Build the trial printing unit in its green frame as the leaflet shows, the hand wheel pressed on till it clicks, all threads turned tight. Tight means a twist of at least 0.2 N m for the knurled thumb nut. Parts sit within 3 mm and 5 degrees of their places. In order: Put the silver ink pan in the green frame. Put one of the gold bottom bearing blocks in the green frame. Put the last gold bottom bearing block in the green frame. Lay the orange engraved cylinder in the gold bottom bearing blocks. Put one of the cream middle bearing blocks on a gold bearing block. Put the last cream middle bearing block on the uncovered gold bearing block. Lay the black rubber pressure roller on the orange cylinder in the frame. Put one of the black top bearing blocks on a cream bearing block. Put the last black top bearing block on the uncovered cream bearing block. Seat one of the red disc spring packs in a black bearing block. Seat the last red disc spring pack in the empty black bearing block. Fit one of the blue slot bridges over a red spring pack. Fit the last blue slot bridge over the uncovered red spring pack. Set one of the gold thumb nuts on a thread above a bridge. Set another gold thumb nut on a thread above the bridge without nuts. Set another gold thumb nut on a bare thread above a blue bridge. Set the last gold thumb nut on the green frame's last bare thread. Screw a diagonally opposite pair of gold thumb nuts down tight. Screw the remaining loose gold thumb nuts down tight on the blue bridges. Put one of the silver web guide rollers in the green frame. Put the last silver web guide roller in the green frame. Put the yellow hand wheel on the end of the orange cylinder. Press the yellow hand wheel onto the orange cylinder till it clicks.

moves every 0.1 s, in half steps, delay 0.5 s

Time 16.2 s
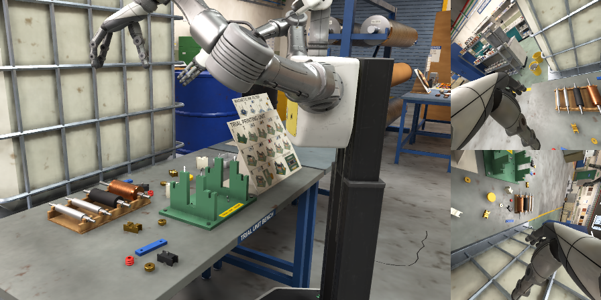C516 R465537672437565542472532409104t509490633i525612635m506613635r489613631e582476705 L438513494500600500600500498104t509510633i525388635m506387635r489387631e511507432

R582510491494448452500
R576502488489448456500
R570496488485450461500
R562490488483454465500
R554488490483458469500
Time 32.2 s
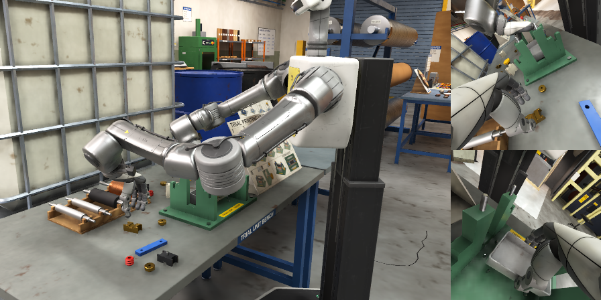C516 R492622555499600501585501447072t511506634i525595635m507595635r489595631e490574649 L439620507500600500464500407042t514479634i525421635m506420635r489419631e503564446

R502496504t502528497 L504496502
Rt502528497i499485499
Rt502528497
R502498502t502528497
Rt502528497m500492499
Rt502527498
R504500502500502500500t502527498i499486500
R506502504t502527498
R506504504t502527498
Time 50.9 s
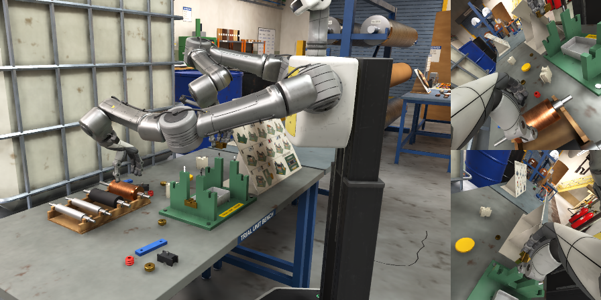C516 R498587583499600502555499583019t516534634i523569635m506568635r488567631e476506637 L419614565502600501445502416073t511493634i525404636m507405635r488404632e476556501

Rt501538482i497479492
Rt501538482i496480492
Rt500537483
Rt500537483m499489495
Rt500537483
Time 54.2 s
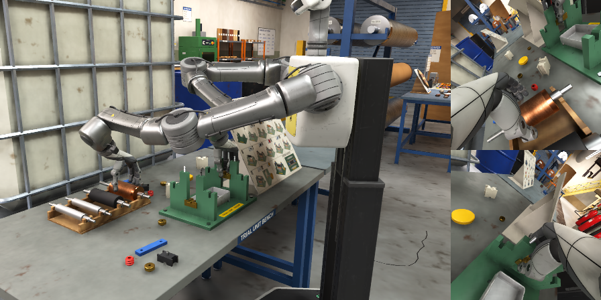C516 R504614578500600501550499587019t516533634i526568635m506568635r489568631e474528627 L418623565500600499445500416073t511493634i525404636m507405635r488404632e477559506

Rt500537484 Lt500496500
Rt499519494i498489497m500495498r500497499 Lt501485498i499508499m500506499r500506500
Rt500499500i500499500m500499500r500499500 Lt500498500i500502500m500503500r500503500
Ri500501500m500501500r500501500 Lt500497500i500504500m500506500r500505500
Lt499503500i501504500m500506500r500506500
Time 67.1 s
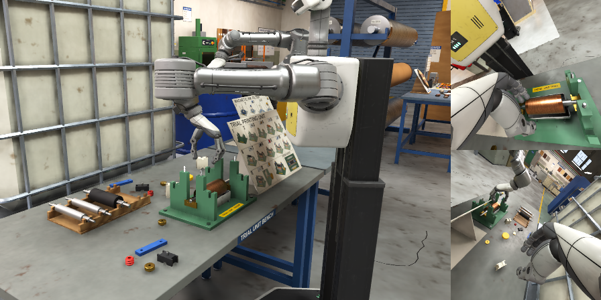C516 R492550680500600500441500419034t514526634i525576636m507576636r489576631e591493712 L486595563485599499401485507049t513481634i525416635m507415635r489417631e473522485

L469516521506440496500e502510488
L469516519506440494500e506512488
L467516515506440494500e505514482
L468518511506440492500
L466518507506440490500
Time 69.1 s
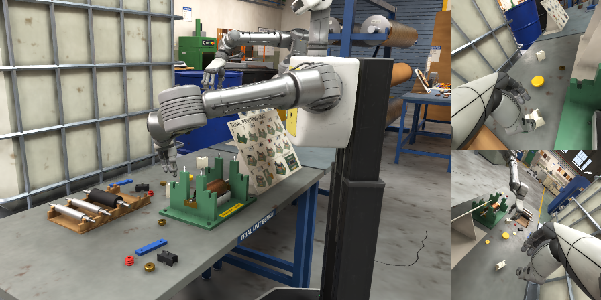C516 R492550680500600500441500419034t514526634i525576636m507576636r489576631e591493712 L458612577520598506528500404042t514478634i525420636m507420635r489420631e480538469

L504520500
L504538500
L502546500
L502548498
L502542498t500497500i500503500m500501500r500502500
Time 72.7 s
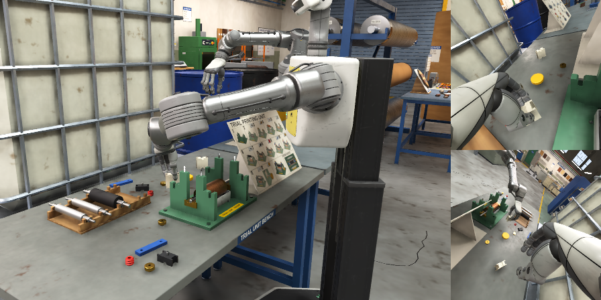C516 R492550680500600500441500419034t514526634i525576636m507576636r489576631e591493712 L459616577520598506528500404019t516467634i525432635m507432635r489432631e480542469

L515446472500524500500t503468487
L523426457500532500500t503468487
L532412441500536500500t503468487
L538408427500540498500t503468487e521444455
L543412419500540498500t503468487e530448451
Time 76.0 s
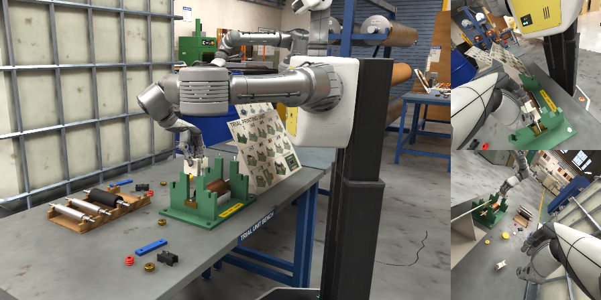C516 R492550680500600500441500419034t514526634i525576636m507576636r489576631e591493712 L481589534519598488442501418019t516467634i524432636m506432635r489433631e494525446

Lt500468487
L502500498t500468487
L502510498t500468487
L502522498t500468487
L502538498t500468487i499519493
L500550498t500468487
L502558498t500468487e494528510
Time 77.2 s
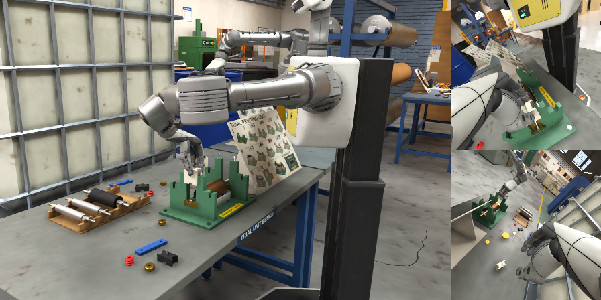C516 R492550680500600500441500419034t514526634i525576636m507576636r489576631e591493712 L480598534519598488442501418019t516467634i525432636m506432635r489432631e493530446

Lt499492498i500505499m500502499r500501499
L502502498t500501500i500499500m500499500r500499500
hold
Li500499500m500499500r500499500
Lt500500499i500499500m500499500r500498500
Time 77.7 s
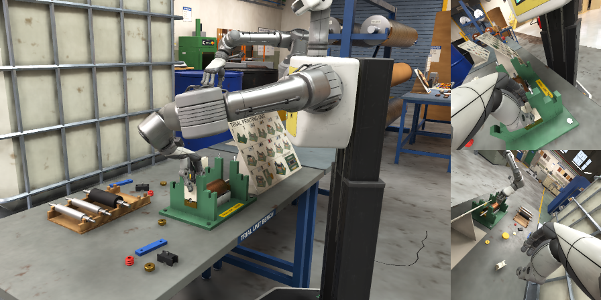C516 R492550680500600500441500419034t514526634i525576636m507576636r489576631e591493712 L480611534519598488442501418019t516467634i525432636m506432635r488432632e492537448

Lt500502500i500497500m500497500r500496500
Lt499507499i500493499m500493500r500493500
Lt499506500i500494499
Lt499503500i500497500m500497500
L502496498i499500500
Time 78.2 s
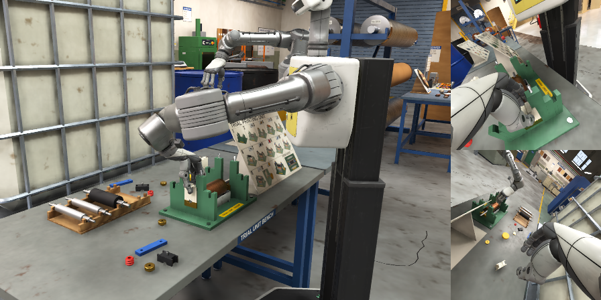C516 R492550680500600500441500419034t514526634i525576636m507576636r489576631e591493712 L480611534519598488442501418023t515470634i525430636m506430635r488431632e492537448

L502488498
L502474498
L502454500
L502436500
L502418498e500452498
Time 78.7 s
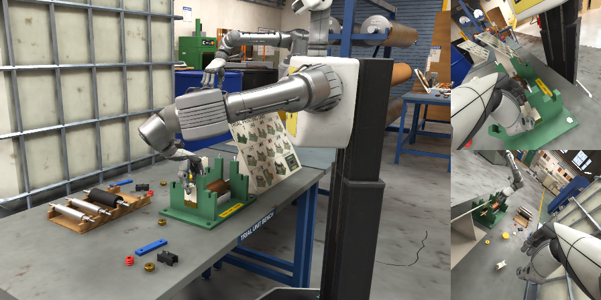C516 R492550680500600500441500419034t514526634i525576636m507576636r489576631e591493712 L480612534519598488442501418036t514475634i526424635m506424635r488424631e492537448

L502410498e500446496
L502414498e498454500
L502426498e500460502
L502444498e500470502
L502464498e498484504
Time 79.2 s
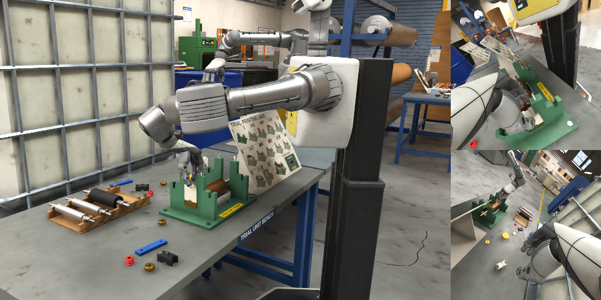C516 R492550680500600500441500419034t514526634i525576636m507576636r489576631e591493712 L480603534518598488442501418034t514475634i525424635m506424635r488424631e493533447

L502482498e498498502
Le498504502
hold
L502498498
hold
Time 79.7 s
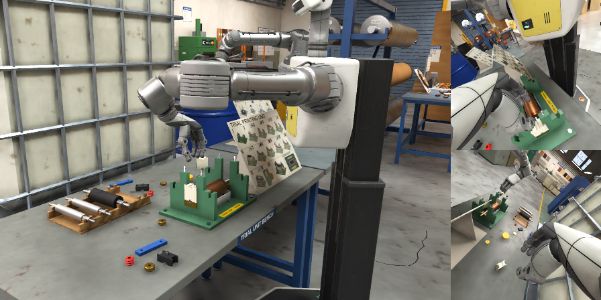C516 R492550680500600500441500419034t514526634i525576636m507576636r489576631e591494712 L481584534518598488442501419034t514475634i525424635m506424635r488424631e494521445

B498502495
B496505487
B493509478
L504498496 B489513469
B486517460
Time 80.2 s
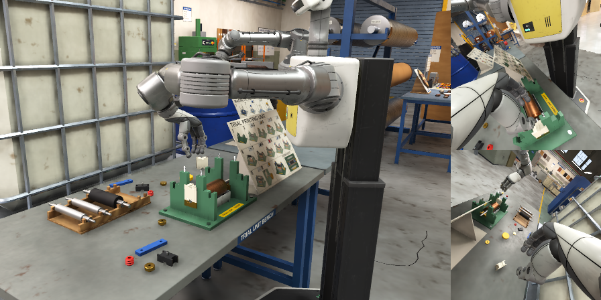C516 R492550680500600500441500419034t514526634i525576636m507576636r489576631e591493712 L481581534519598488442501418034t514475634i525424635m506424635r488424631e494520445

B484521451
B482525444
B479528437
B477530430
B475532425
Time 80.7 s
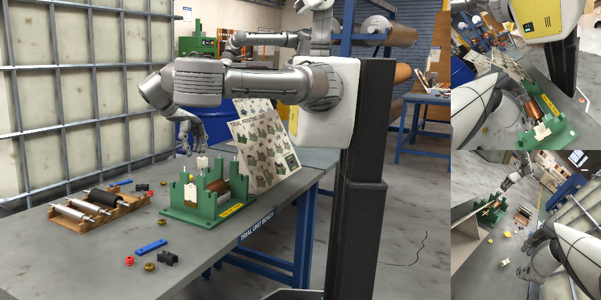C516 R501550683500600500436500423034t514526634i525576636m507576636r489576631e602493709 L481581537518598487438501422034t514475634i525424635m506424635r488424631e490520447

B474535420
B473536417
B473537414
B473538413
B473538413
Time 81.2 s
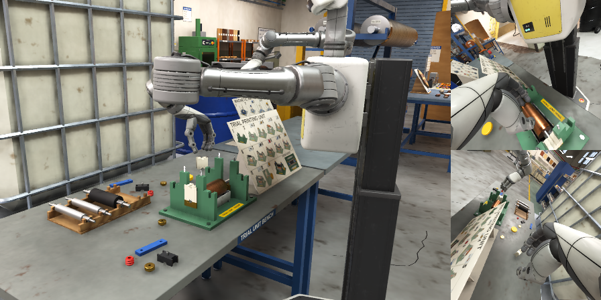C516 R536550685500600500422500438034t514526634i525576636m507576636r489576631e640493690 L486581546515598484423501436034t514475634i525424635m506424635r488424631e477520457

B472538414
B473537416
B474535419
B475533423
B477531428
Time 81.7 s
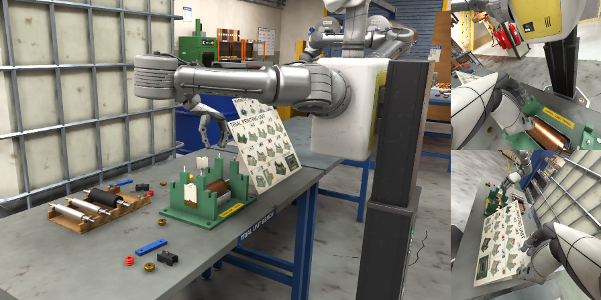C516 R585550676500600500407500463034t514526634i525576636m507576636r489576631e686493650 L497581558510598480408501462034t514475634i525424635m506424635r488424631e462520476

B479529434
B481525441
B482522448
B485519456
B488515465
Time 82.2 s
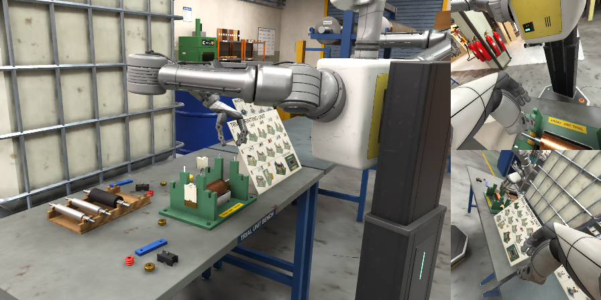C516 R630550653500600500400500492034t514526634i525576636m507576636r489576631e718493599 L511581566503598478400501490034t514475634i525424635m506424635r488424631e453520498

B492511474
B495507484
hold
hold
hold
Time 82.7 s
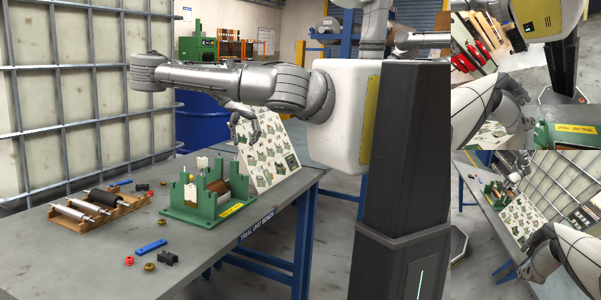C516 R655550630500600500401500513034t514526634i525576636m507576636r489576631e731493560 L521581569499598478401501511034t514475634i525424635m506424635r488424631e451520514

hold
hold
hold
hold
hold
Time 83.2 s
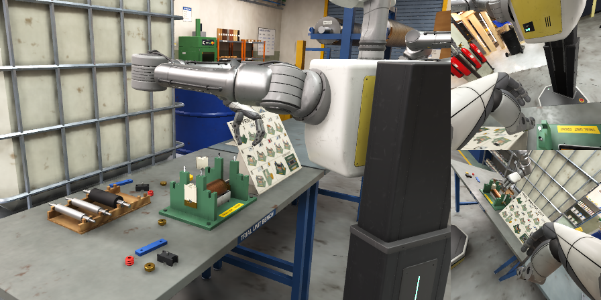C516 R660550624500600500402500518034t514526634i525576636m507576636r489576631e733493549 L524581570498598478401501516034t514475634i525424635m506424635r488424631e450520519

hold
Le498536500
Le496568496
Le500590496
Le506592500
Le512594502
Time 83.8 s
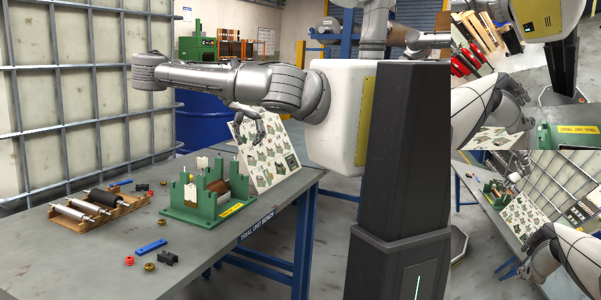C516 R661550624500600500402500518034t514526634i525576636m507576636r489576631e733493549 L524581569498598478401501516034t514475634i525424635m506424635r488424631e450520518

Le518592507
Le524596507
Le526584509
hold
hold
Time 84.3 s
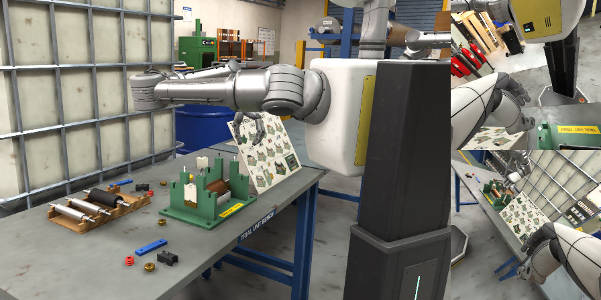C516 R660550624500600500402500518034t514526634i525576636m507576636r489576631e733493549 L524581570498598478401501516034t514475634i525424635m506424635r488424631e450536517

hold
hold
L496484498500494500500t499504500i500496500m500496500r500496500
L492468502500486500500
L480448507500472500500
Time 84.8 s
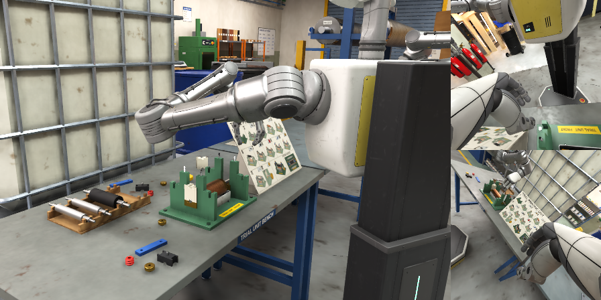C516 R660550624500600500402500518034t514526634i525576636m507576636r489576631e733493549 L524581569498598478401502516034t514475634i525424635m506424635r488424631e455556518

L463438517500460500500t500501500
L445440530502450500500
L429450544502444500500
L416472561500442500500
L412492573500444500500
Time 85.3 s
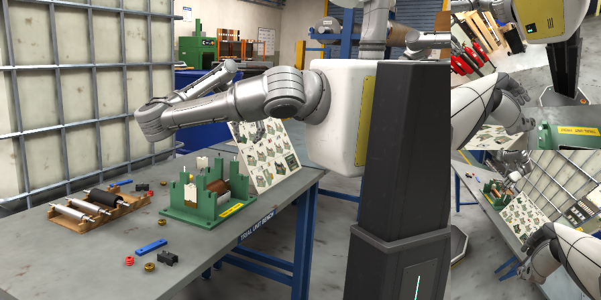C516 R661550624500600500402500518034t514526634i525576636m507576636r489576631e733493549 L523578570499598478401501511040t514477634i525422635m506421635r488421631e454554517

L413514583500446502500
L417528589502450502500
L425540596502452502500
L433548600502454502500
L443554600502454502500
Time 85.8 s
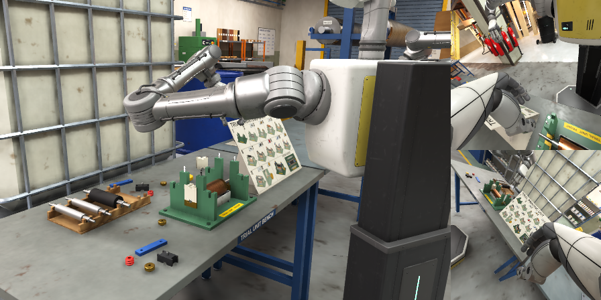C516 R660550624500600500402500518034t514526634i525576636m507576636r489576631e733493549 L509566580508598480405501468042t514478634i525420635m506420635r488420631e449545509

L451560602502456504500
L459564603502456504500
L467566605504456504500
L474568607504454504500
L482570607504454504500
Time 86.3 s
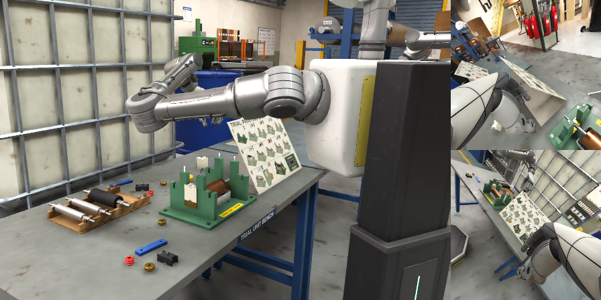C516 R660550624500600500402500518034t514526634i525576636m507576636r489576631e733493549 L489573604516597484428501430042t514478634i525420635m506420635r488420631e450547513

L491572606502452504500
L497572604502450504500
L503568596504448504500
L509562586504446504500
L510552566502448504500
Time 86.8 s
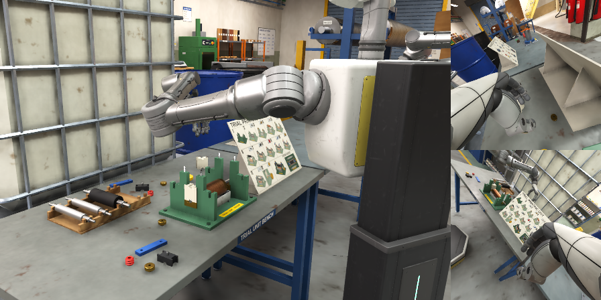C516 R660550624500600500402500518034t514526634i525576636m507576636r489576631e733493549 L479589632521597491461500408042t514478634i525420635m506420635r488420631e459553528

L510540546502452504500
L509524526504464504500
L508514512504478502500
L504506504502490502500
hold
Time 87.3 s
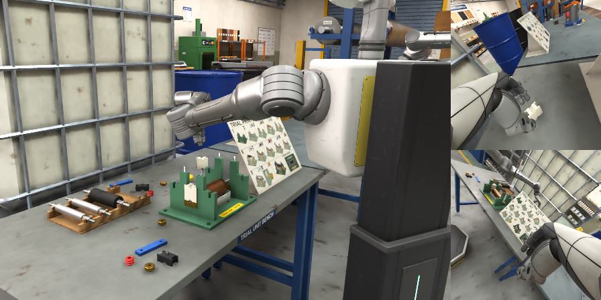C516 R661550624500600500402500518034t514526634i525576636m507576636r489576631e733493549 L478606658522598500504499400042t514478634i525420635m506420635r488420631e475559545

hold
hold
hold
hold
L500498494
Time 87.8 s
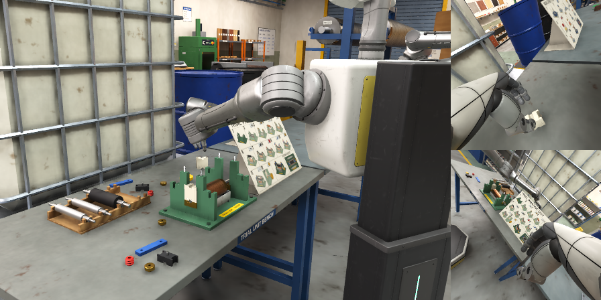C516 R661550624500600500402500518034t514526634i525576636m507576636r489576631e733493549 L480612666520598506531500405042t514478634i525420635m506420635r488420631e482563549

hold
hold
hold
L500510498
L498522498500498500500
L498536496e512506506
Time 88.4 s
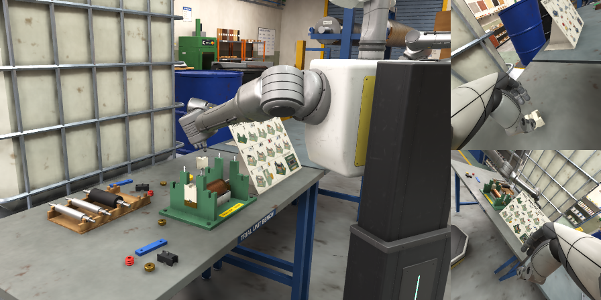C516 R661550624500600500402500518034t514526634i525576636m507576636r489576631e733493549 L480612666519598506531500405042t514478634i525420635m506420635r488420631e482564549

L498544496
L498546496
L500542496t500499500i500501500m500501500r500502500
L500526498i500499500m500499500r500503500
L500514498t501490499i500504500m500502500
Lt500499500i500500501m500501500
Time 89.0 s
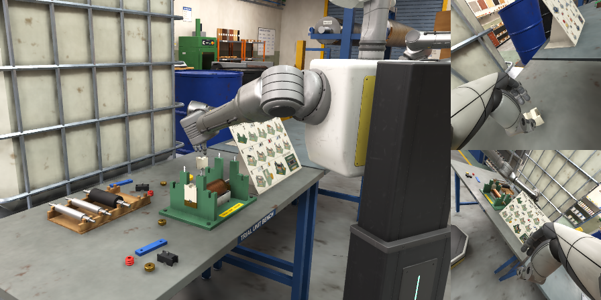C516 R661550624500600500402500518034t514526634i525576636m507576636r489576631e733493549 L480617666519598506532500405042t514478634i525420635m506420635r488420631e484565549

L500500496t500499500i500501500m500500501
Lt501489498i500507499m500504500
Lt500501500i500502499m500501500r500502500
Lt500498501i500505500m500504500r500505500
Lt500500501i500505501m500506500r500508500
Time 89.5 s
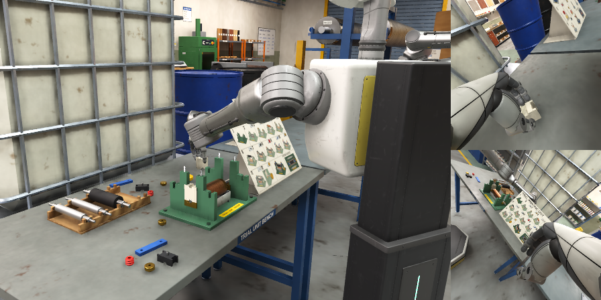C516 R661550624500600500402500518034t514526634i525576636m507576636r489576631e733493549 L480626666519598506532500405040t514476634i525421635m506420635r488422631e487568550

Lt501493501i500509501m500509500r500510500
L500498496t501496500i500504500m500510500r500505500
Lt500501500m500505500
Lt501492498i500506498m500501499r500502499
Lt503474491i499515495m500504497r500504499
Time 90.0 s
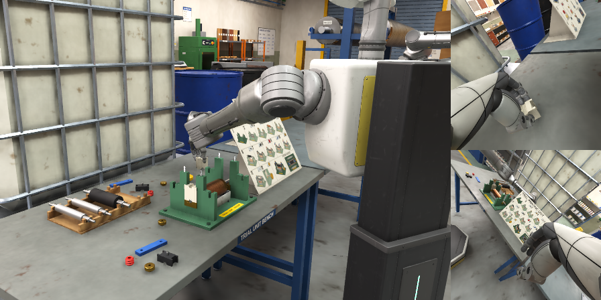C516 R661550624500600500402500518034t514526634i525576636m507576636r489576631e733493549 L480626666519598506532500405031t515472634i525425635m506423635r488424631e487568550

Lt505459483i497523492m500509496r500506498
Lt506456479i496525490m500512495r500507498
Lt506457479i496526489
Lt505459480
L500496496t505461481i501526489m499511495
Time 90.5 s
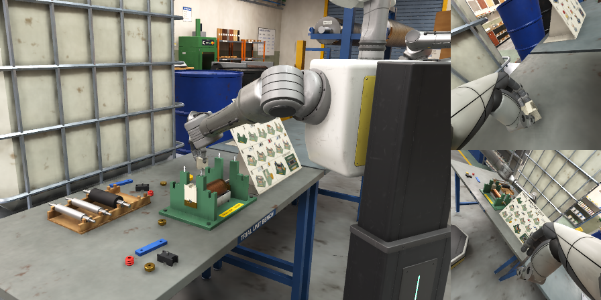C516 R661550624500600500402500518034t514526634i525576636m507576636r489576631e733493549 L480626666519598506532500405023t515470635i525432635m506432636r488432632e487568550

L500490496t504462483i503526490m500509496
L498480498t504463483i501524490
L498464498t503465485i495519492m500508496
L500454496t503468487i496517494m499507497r500506498
L500456496t503471489i499517494m500506498
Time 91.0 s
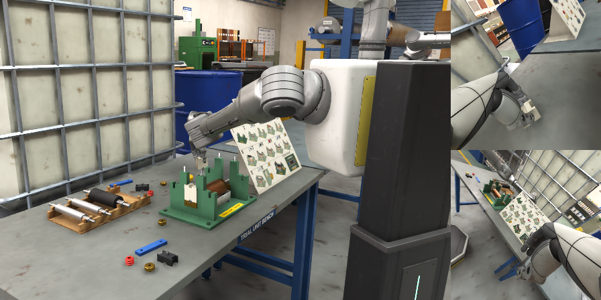C516 R661550624500600500402500518034t514526634i525576636m507576636r489576631e733493549 L480626666519598507532500405019t516467634i519432635m506433635r488435631e487568550

L500468496500500498500t502471489m500506498
L500482498t502472490i497517494
Lt502472490i497516494r500505498
Lt502473490
Lt502472490
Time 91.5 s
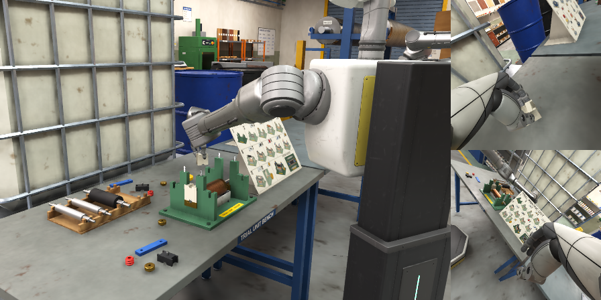C516 R661550624500600500402500518034t514526634i525576636m507576636r489576631e733493549 L480620666519598507532500405019t516468634i524433635m506432635r488433631e484566549

L498496494t503470489i498517494
L496490488t503469488i498518493m500507497
L493484478t503469487
L485472456t503469487
L480460431500502500500t503468488
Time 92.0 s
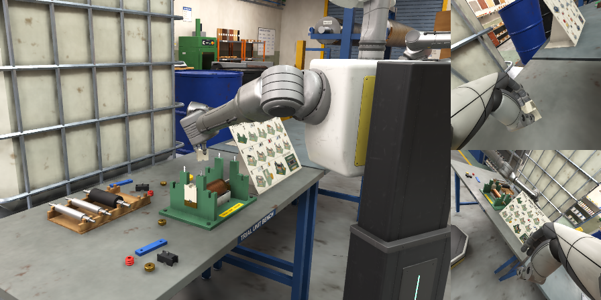C516 R661550624500600500402500518034t514526634i525576636m507576636r489576631e733493549 L480616666520598506532500405020t515468634i525433636m507432635r488433631e483565549

L477450407500510500500t503468487i497518493
L479446393500520500500t503467487i497519493e421488409
L486444385500530498500t503467487e421474403
L494444384498538498500t503467487
L504444382498544498500t503468487i496518493
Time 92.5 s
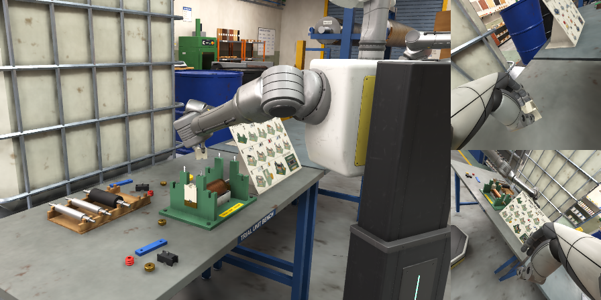C516 R661550624500600500402500518034t514526634i525576636m507576636r489576631e733493549 L478613660520598507532500405019t516468634i526433635m507432635r488432631e479566545

L514444382498546500500t503468487
L526446385498546500500t503468488
L534446387496546498500t503468488
L544450389496548498500t503467487i498519493
L554454392498548498500t503467487
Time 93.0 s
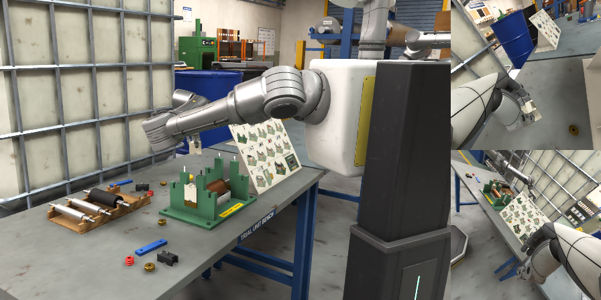C516 R660550624500600500402500518034t514526634i525576636m507576636r489576631e733493549 L474599633520598503510501401019t515468634i526433635m507432635r488432631e459563521

L565458396498546498500t503468487
L573462400498540498500t503468487
L579472409498532498500t503468488m499507498
L581484419498522498500t503468488
L572500436498512498500t503468488r501505498
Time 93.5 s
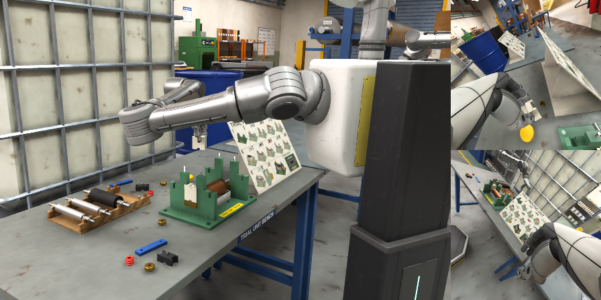C516 R660550624500600500402500518034t514526634i525576636m507576636r489576631e733493549 L482586604518598495470501404019t516468634i525433635m507432635r488433631e448553499

L556514454t503468488
L535526473498502498500t503469488
L519532485t503469488m500506497r500504499
L506526494t503470488i498518493
L502516496t503470488
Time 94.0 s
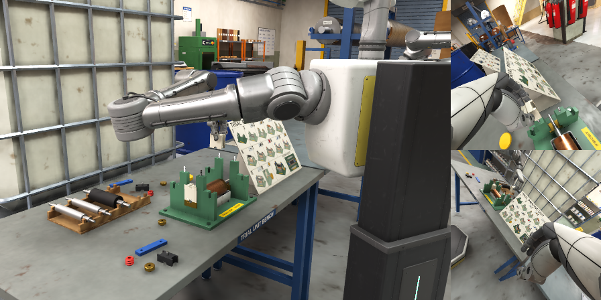C516 R660550624500600500402500518034t514526634i525576636m507576636r489576631e733493549 L501580581515598491446501416019t516468634i525433636m506432635r488433631e444547486

L500508498t503469488m500506498
Lt503468488i497519493m500507498r500505498
Lt503468487
Lt503468487
Lt503469488
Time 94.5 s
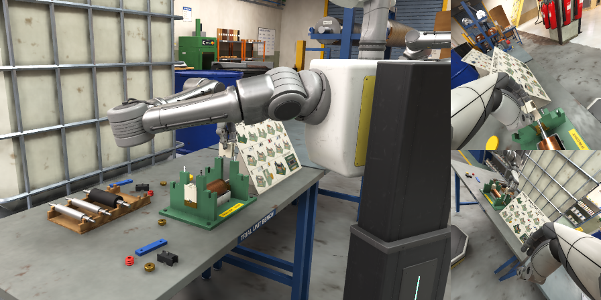C516 R660550624500600500402500518034t514526634i525576636m507576636r489576631e733493549 L507586576516598490444500417019t516468634i525433635m506432635r489432631e445550483

Lt503469488
Lt503469488
Lt503470488
L500498498t503470489m500506498
Lt503470489i497518493r500504499
Lt503470489
L500498498t503470489
L500500498t503470489
L500502500500498498500t503470489i498519493r500505498
L500506500t503470489
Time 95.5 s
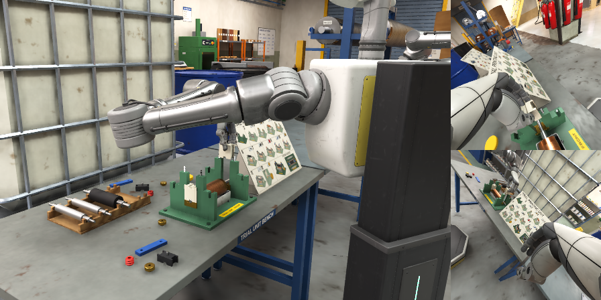C516 R660550624500600500402500518034t514526634i525576636m507576636r489576631e733493549 L507587576516598490444500417019t516468634i525433636m507432635r489432631e445551483

L500508498t503470489
L502510498t503470489r500504499
L502510498t503470489
L500508498t503470489
L500508498t503470489i498518493
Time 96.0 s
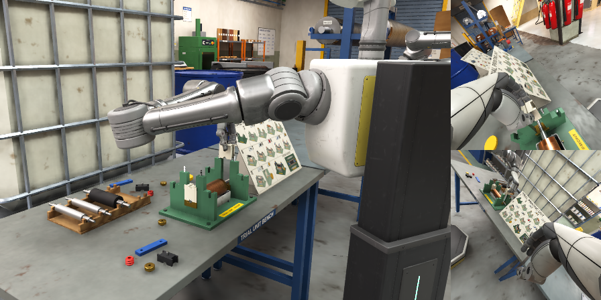C516 R660550624500600500402500518034t514526634i525576636m507576636r489576631e733493549 L507587576517598490445501416019t516468634i525433636m507432635r489432631e445551483

L500506498t503470489
Lt503470489m499506498
Lt503470489
Lt503470489
Lt503470489
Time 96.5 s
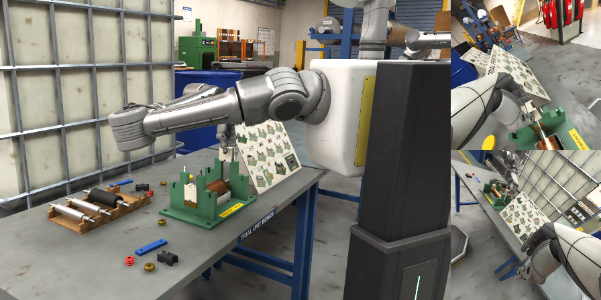C516 R660550624500600500402500518034t514526634i525576636m507576636r489576631e733493549 L507590576517598490445501416019t515468634i525433636m507432635r489432631e446553483

L500504498t503470489
L500514498t503470489
L500530498t503470489
L500546498t503470489
L500556496t503470489
L500558496t503470489
L500554498t503470489
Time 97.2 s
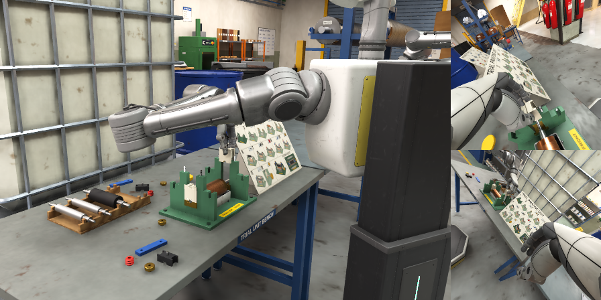C516 R660550624500600500402500518034t514526634i525576636m507576636r489576631e733493549 L507591576517598490445501416019t515468634i526433635m506432635r489432631e446554483

L500548498t503470489
L500536498t503470489
L500522496t503470489
L500510498t501484496i498510497m500503499r500502499
L500502498t500501500i500501500m500501500r500501500
